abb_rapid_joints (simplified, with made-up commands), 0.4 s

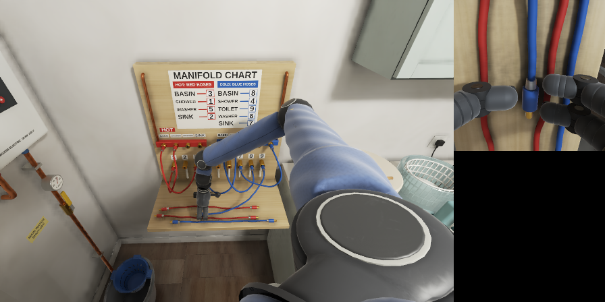R joints 73 60 -111 91 -50 -8 -14, 677 -511 23, 5 5 -100, -67 74 0, 22, tips 0 -23 157, 15 22 159, -15 22 159. Torso joints 938. Base. Head -48 37. Camera 115 -75 968, 53 -59 -60, -74 -67 0
MoveAbsJ [72.6,60.1,-110.9,90.6,-50.0,-8.2,-13.6], v10, fine, tool0;
g_MoveTo 22.0;
Set_thumb [0.0,-22.8,156.8];
Set_index [15.2,21.7,158.8];
Set_middle [-15.2,21.7,158.8];
Set_torso [937.6];
Set_base [0.0,0.0,0.0];
Set_head [-48.1,36.7];

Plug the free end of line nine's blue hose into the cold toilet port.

MoveAbsJ [71.4,59.4,-110.8,88.9,-48.8,-7.9,-14.5], v40, fine, tool0;
g_MoveTo 18.8;
Set_thumb [0.0,-21.8,157.6];
Set_index [15.2,20.3,159.0];
Set_middle [-15.2,20.3,159.0];
Set_base [0.1,0.0,0.0];
